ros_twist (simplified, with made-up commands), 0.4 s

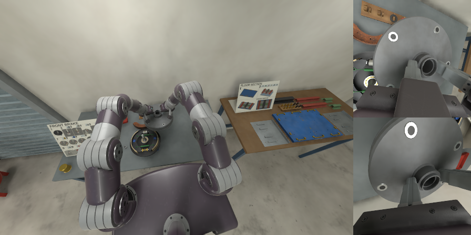R 608 -56 260, 32 36 -88, -13 93 33, 0. L 609 28 262, 32 -35 -88, -11 -94 33, 0. Base. Camera 25 -16 990, 57 -15 -81, -25 -97 0

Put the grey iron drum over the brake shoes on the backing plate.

right_twist: {linear: {x: 0.001, y: 0.000, z: -0.001}, angular: {x: 0.00, y: -0.01, z: 0.00}}
right_gripper: {position: 0.000}
left_twist: {linear: {x: 0.001, y: 0.001, z: -0.001}, angular: {x: 0.00, y: 0.00, z: 0.00}}
left_gripper: {position: 0.000}
cmd_vel: {linear: {x: -0.181, y: -0.015}, angular: {z: 0.509}}
